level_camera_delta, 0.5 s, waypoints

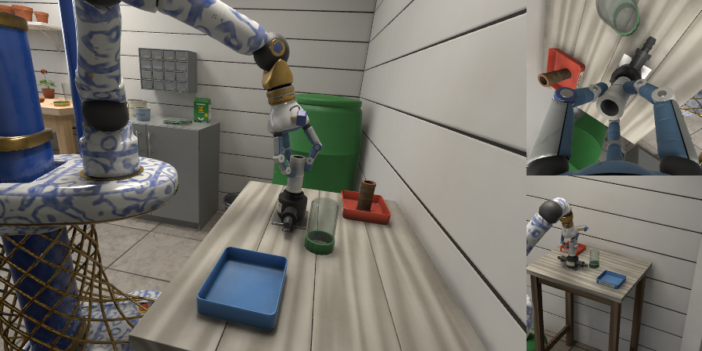R 92 182 598, 32 95 -7, -91 32 26, 29, tips 0 -19 145, 20 12 145, -22 13 146. Camera 1150, 2 32 95, 100 -7 0

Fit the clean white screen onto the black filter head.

R500512500500500500485t500516492i470489482m531487481
